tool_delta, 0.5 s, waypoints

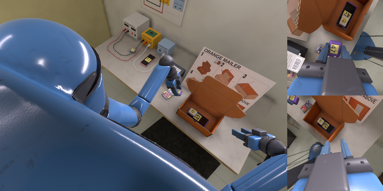R 450 644 161, -12 81 57, 99 6 12, 36. L 207 713 428, 42 88 -20, -44 0 -90, 41. Base. Camera 1675, 0 87 49, 100 0 0

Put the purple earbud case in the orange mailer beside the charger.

R550576511534510450500 L608532568491501517490 B500500500
